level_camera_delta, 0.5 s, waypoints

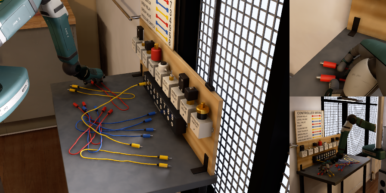R -248 794 1517, -19 83 52, 92 -3 39, 10, tips 18 29 107, 18 65 108, 7 43 74. Base. Camera 808, 0 50 87, 100 0 0

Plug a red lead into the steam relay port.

R498520508508504503501t500499500i500500500m500500500
